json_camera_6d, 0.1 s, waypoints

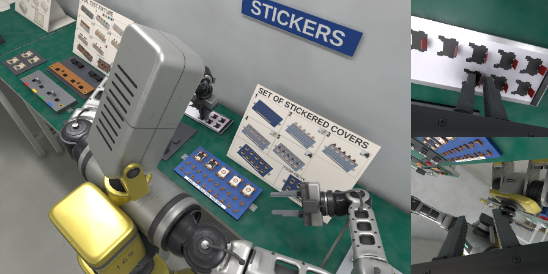R 199 189 815, -92 9 39, 8 100 -4, 39. L -5 -89 1222, 1 65 76, 79 46 -40, 14. Base. Camera 899, 0 -65 -76
{"right": {"position": [0.199, 0.189, 0.815], "rotation": [0.394, 0.009, 0.919, 0.077, 0.996, -0.043], "gripper": 0.039}, "left": {"position": [-0.005, -0.089, 1.222], "rotation": [0.607, -0.608, 0.511, 0.795, 0.458, -0.399], "gripper": 0.014}, "base": [0.000, 0.000, 0.000]}

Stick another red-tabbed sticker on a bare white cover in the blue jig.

{"right": {"position": [0.199, 0.189, 0.815], "rotation": [0.393, 0.002, 0.920, 0.085, 0.996, -0.039], "gripper": 0.039}, "left": {"position": [-0.006, -0.090, 1.221], "rotation": [0.597, -0.616, 0.513, 0.802, 0.452, -0.391], "gripper": 0.000}, "base": [0.000, 0.000, 0.000]}
